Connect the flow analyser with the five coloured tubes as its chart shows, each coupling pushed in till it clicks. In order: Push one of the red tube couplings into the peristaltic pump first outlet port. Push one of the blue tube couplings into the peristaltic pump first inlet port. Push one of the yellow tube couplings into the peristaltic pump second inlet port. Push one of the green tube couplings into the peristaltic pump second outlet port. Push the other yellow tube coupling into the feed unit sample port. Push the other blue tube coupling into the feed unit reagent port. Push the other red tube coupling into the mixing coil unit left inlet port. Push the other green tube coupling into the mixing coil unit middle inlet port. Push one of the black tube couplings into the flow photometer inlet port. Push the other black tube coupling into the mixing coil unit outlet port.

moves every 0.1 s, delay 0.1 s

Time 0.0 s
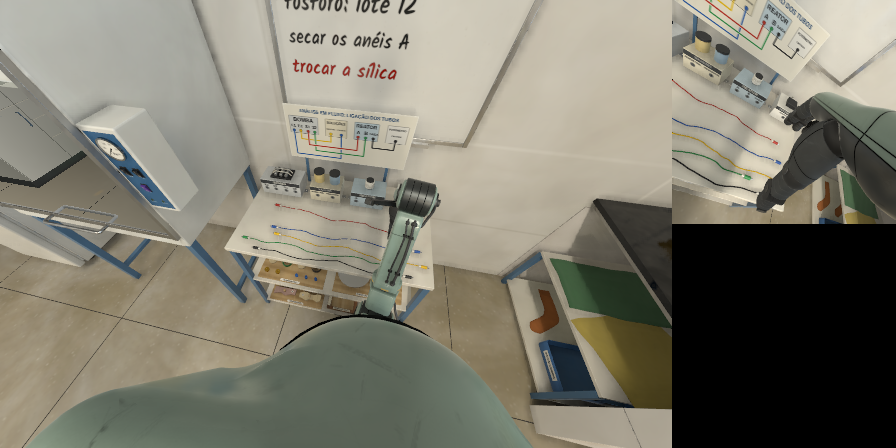C552 R550639366500600500534500594115t519487648i527625649m505626650r484626645e526652290

hold
Rm500498500
Ri497500500m500477498r500488501
Ri495500500m501448482r500451492
Ri493500499m502436455r502430465
Rm502455450r503441438
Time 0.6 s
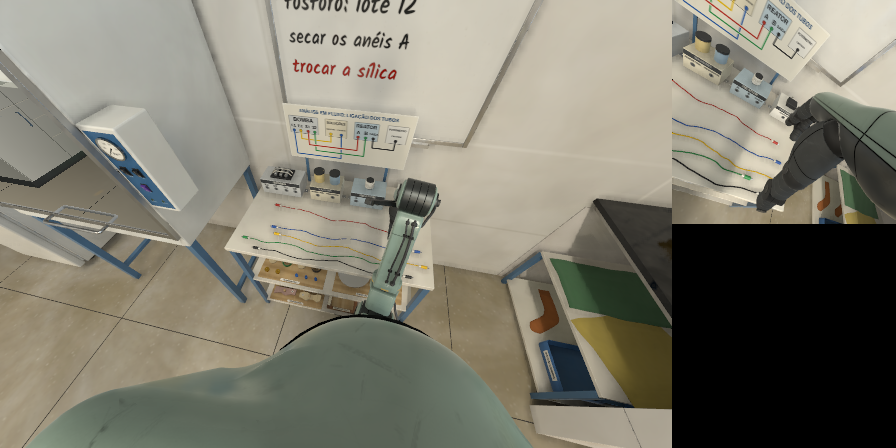C552 R550639366500600500534500594098t519487648i523624649m506584639r483590643e526652290

Rm502481465r503474446
Rm501496487r501495471
Rm500498492r500500491
Ri500501500m500500494
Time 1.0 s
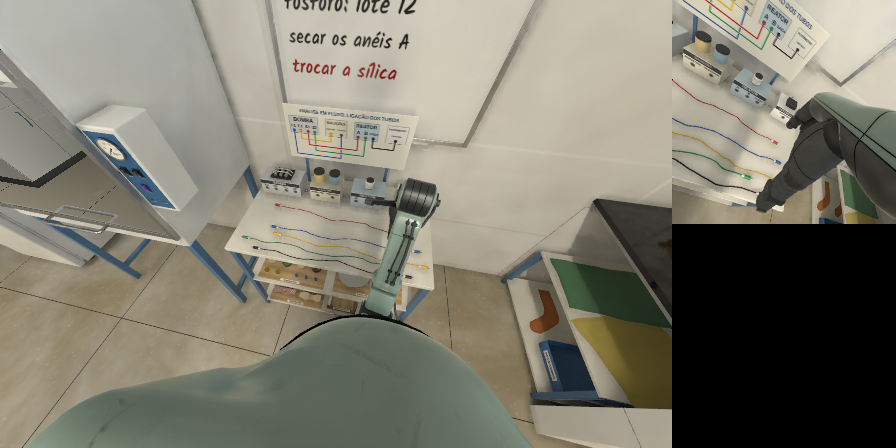C552 R550639366500600500534500594081t520487647i520621650m508553595r486548581e526652290

R508503492500500501500t500503501i500497500m500500496
R521508480501501502500t500507501i500493500
R530511472502502503500t500510501i500491500
R533512469502502504500t500511500i500491500
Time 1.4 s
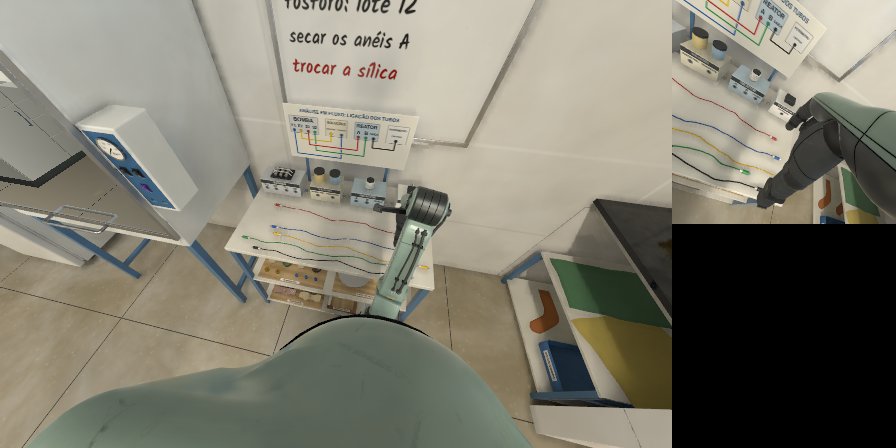C552 R556641360498600501535500594073t520492649i520615650m508553590r487548580e528653286

R534512468502502504500t500510500i500490500
R533513468501503504500t500510500i500490498
R533513469501503504500t500510500i500489492
R534513469502503505500t500510495i501490486
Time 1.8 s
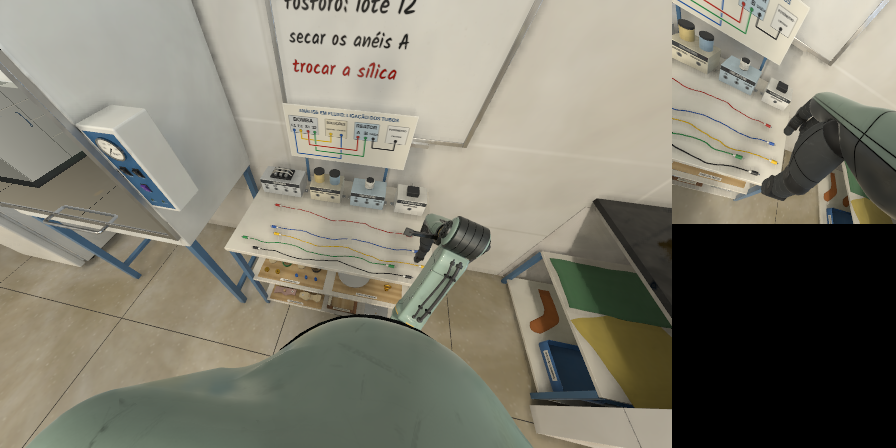C552 R571647346491600504538499592053t520505649i520601649m508553590r487548580e532656274

R534513468502502505500t501511488i502491484
R534512468502502504500t501510484i502492489
R533512468501503504500t501507486i501491495
R533513468501503504500t501507491i501490499
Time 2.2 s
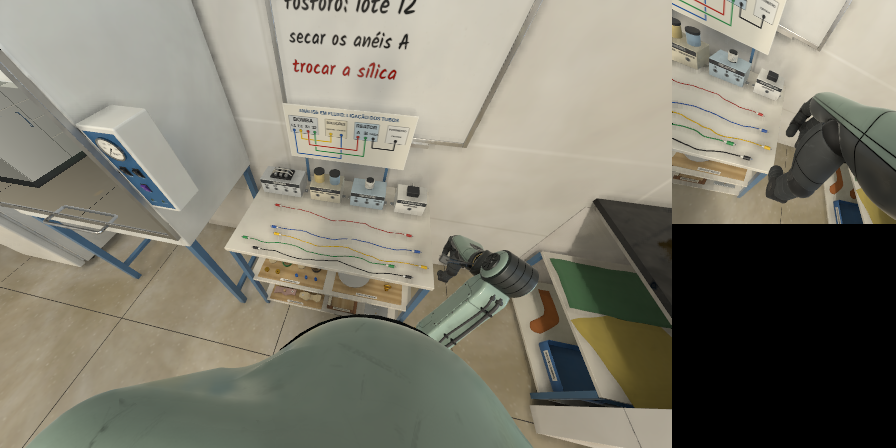C552 R586652332484598509541499591032t521520635i522588631m508553590r487548580e535658265

R533513469501503504500t501508496i501494500
R533512469501503504500t501510498i501496499
R533512469502502504500
R532512470501502503500t500501500i500498500
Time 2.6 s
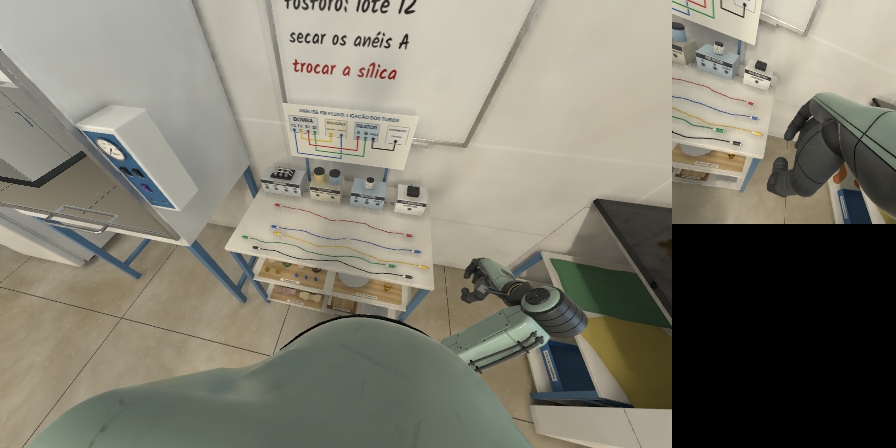C552 R600658318477597512545500589017t522530629i523580630m508553590r487548580e540657258

R527510474500502502500t500500499i501493498m500500498r500500498
R520508480501501502500t500498500i500499500m500499500r500501500
R512505488t500502500i500501500m500500501r500500501
Rm500500501
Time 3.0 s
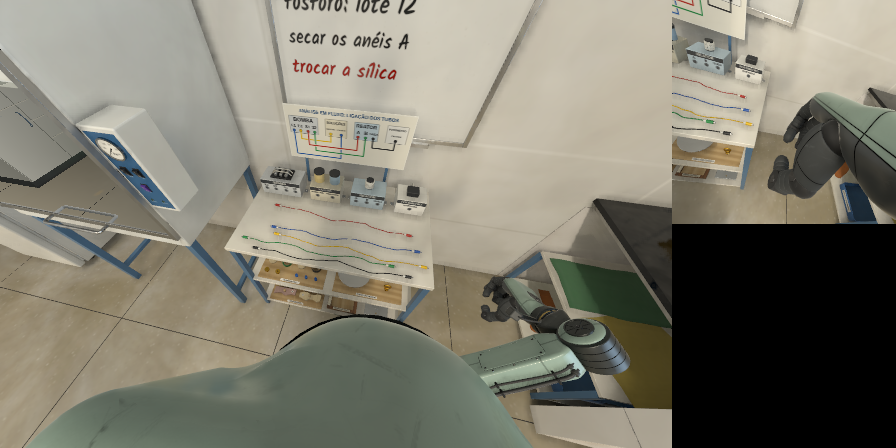C552 R611662307473595514547500588015t522531628i524577630m508552589r487549579e546656254

R500500500t500503500
Rt500501500
R500500500
B500500502
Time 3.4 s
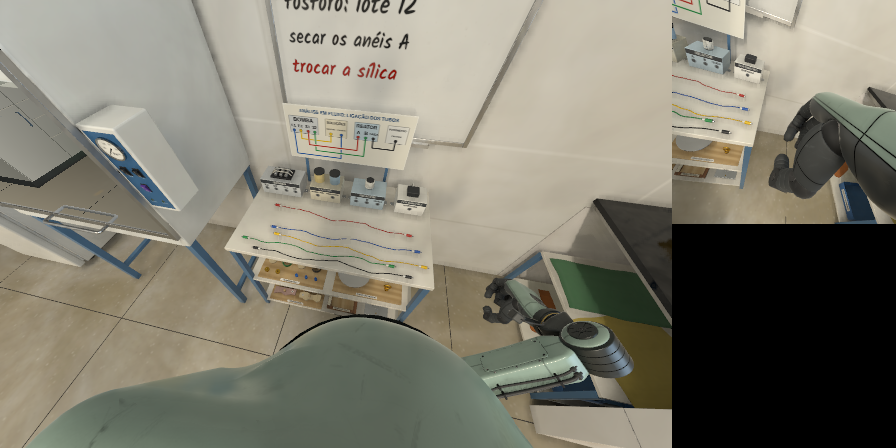C552 R612662307474595514547500588013t522533629i524579630m508552590r487548580e546656253

B500500506
B501500512
B501500518
B501500523
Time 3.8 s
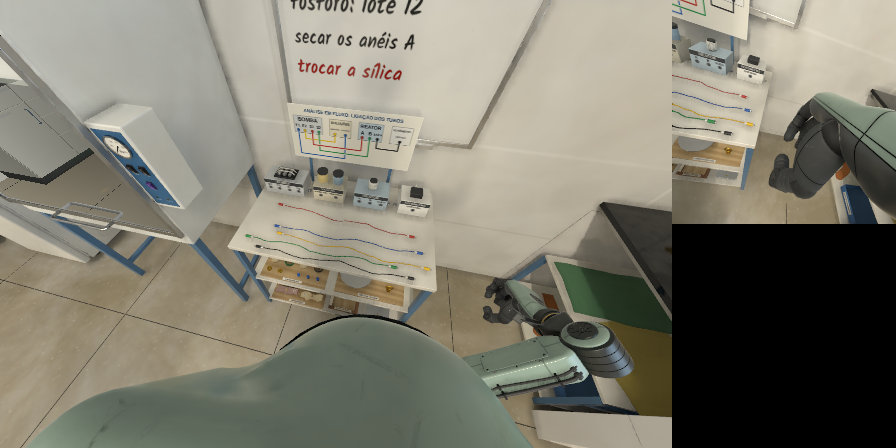C552 R612662307474595514547500588013t522533629i524579630m508552590r487548580e546656253

R499500501 B502500529
B502500534
B502500539
B502500543
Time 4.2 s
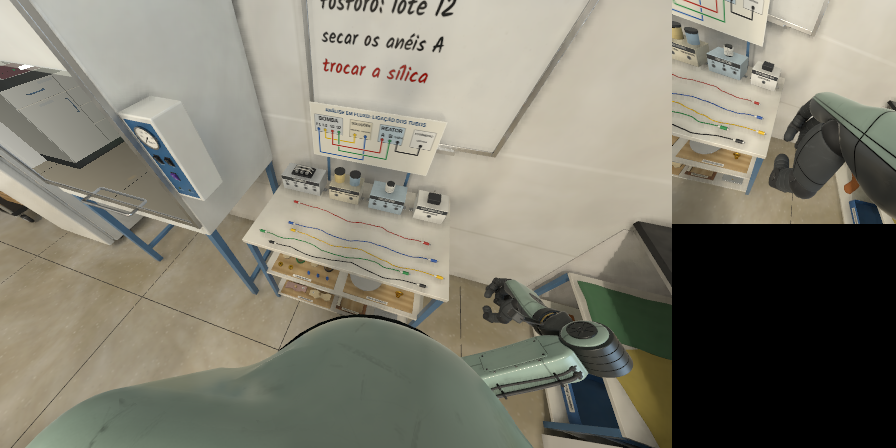C552 R611663307474595514547500588013t522533629i524579630m508552590r487548580e547656253

B503500548
B503500552
R500500501 B503500555
B503500558
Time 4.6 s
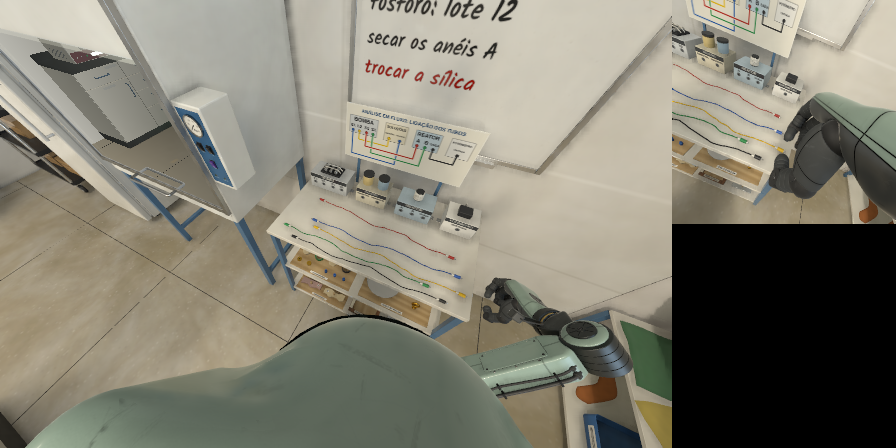C552 R611663307474595514547500588013t522533629i524579630m508552590r487548580e547656253

B503500562
B503500564
B504500565
B504500567
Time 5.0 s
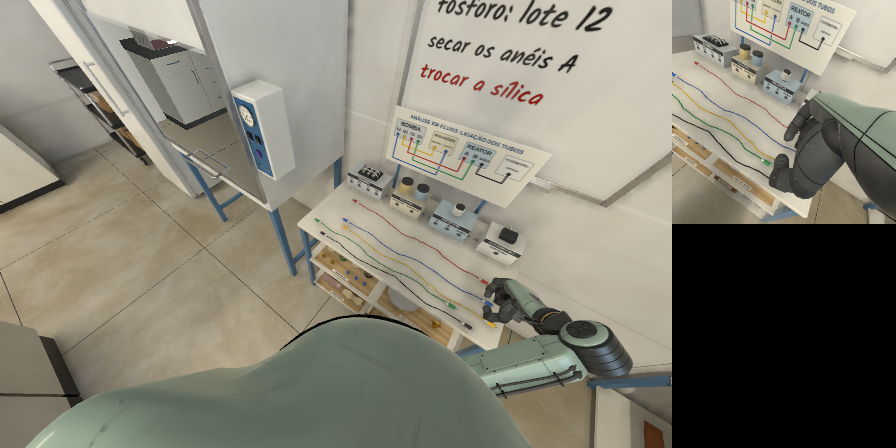C552 R612663307474596514547500588013t522533629i524579630m508552590r487548580e547656252

B504500568
B504500568
R499499500 B504500567
B503500567
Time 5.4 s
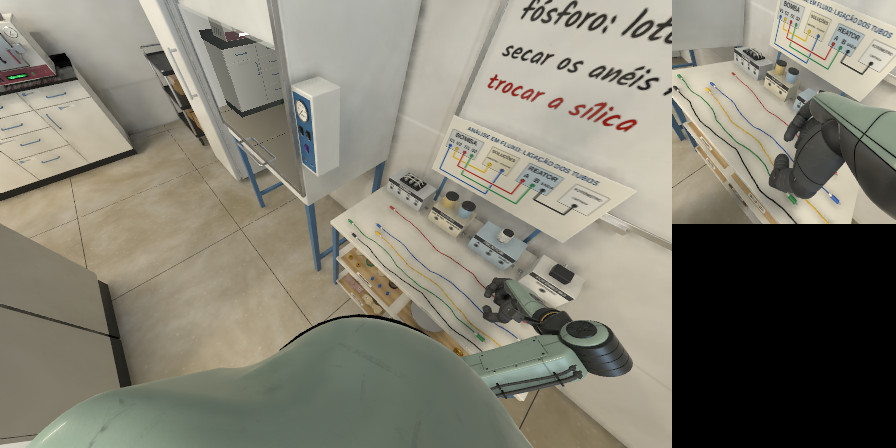C552 R611663307474596514547500588013t522533629i524579630m508552590r487548580e547656252

B503500567
B504500565
B504500562
B503500560
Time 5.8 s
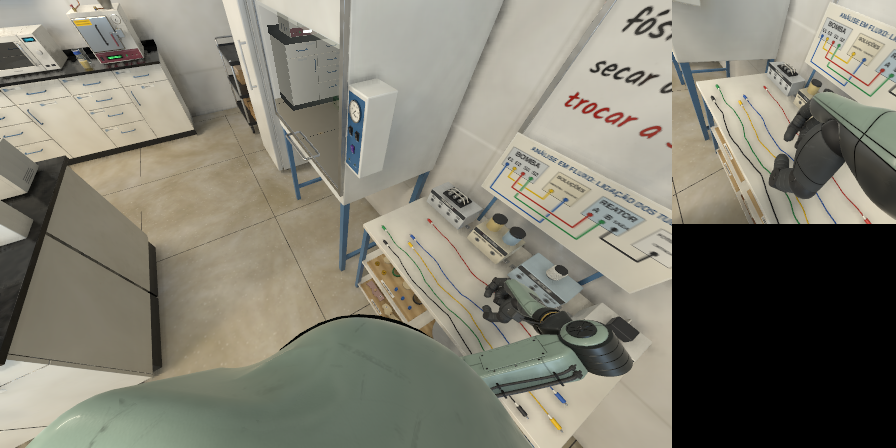C552 R611662307474596514547500588013t522533629i524579630m508552590r487548580e547656253

B503500557
B503500553
B503500549
B503500545
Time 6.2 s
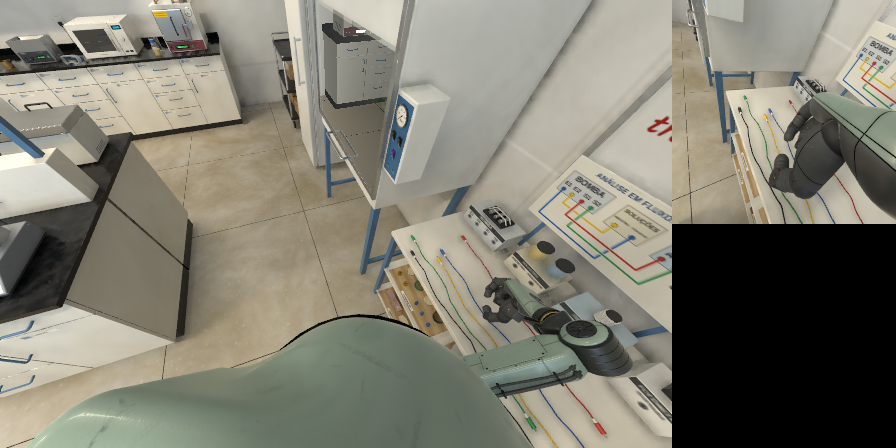C552 R611662307474596514547500588013t522533629i524579630m508552590r487548580e547656253

B502500541
B502500536
R500500499 B502500530
B501500525
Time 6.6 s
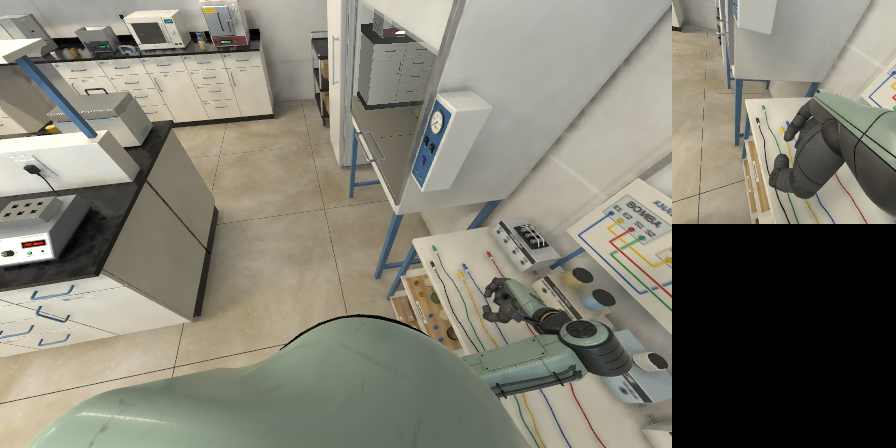C552 R611662307474596514547500588013t522533629i524579630m508552590r487548580e547656253

B501500520
R500500499 B501500515
R501500499 B501500509
hold
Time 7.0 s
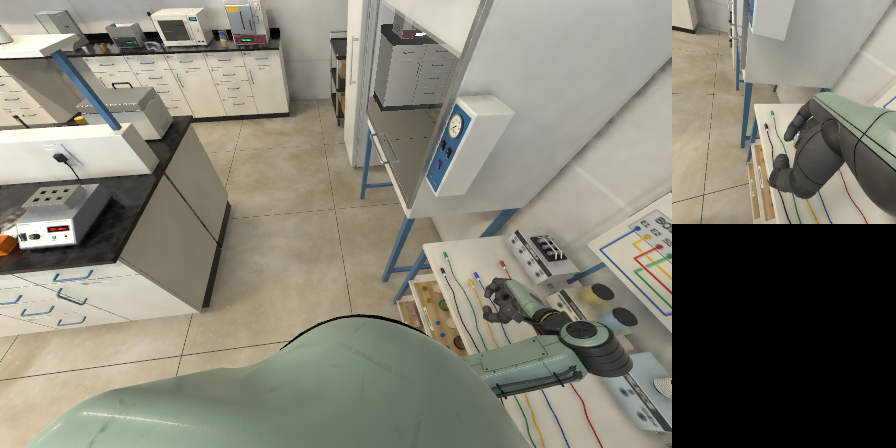C552 R612663307474596514547500588013t522533629i524579630m508552590r487548580e546656253

B506500500
B515500499
B524500500
B533500501
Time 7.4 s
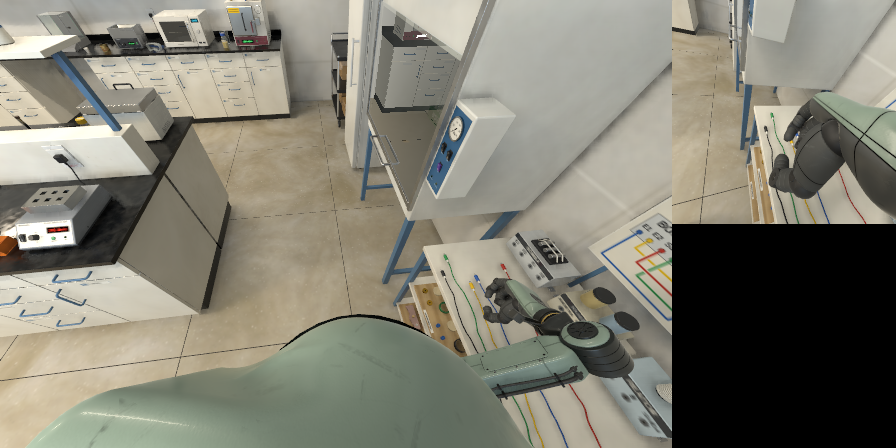C552 R612662307474595515547499588013t522533629i524579630m508552590r487548580e546656254

B542500501
B548500501
B552500501
B556500500
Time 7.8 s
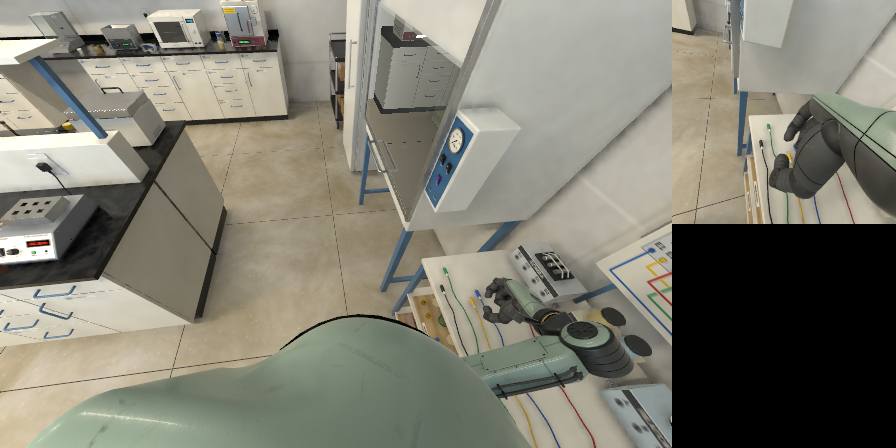C552 R612662307474595514547500588013t522533629i524579630m508552590r487548580e545656251

B558500500
B558500500
B557500500
B554500500
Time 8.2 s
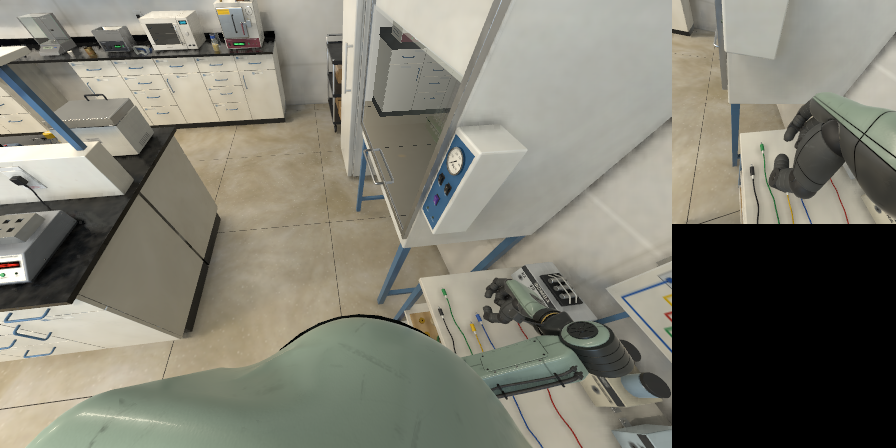C552 R612663307474596514547500588013t522533629i524579630m508552590r487548580e545656250

B548500500
B542500500
R499499498 B535500500
B526500501
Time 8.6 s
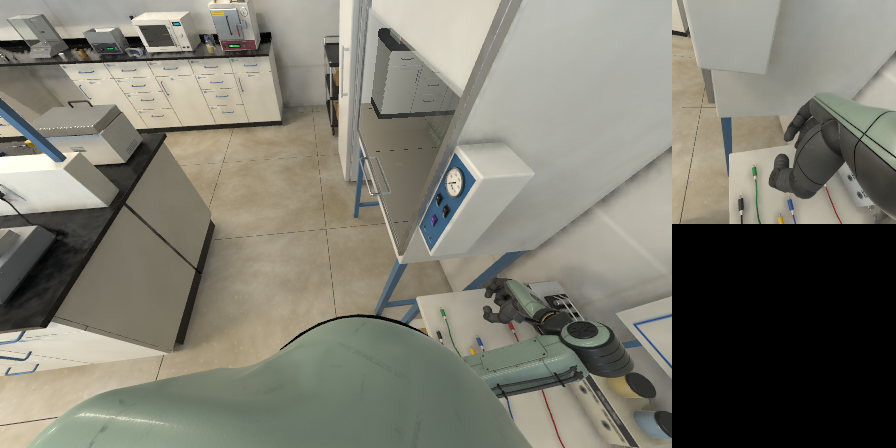C552 R612663307474596514547500588013t522533629i524579630m508552590r487548580e546656251

B516500501
B507500499
B502500496
B500500491
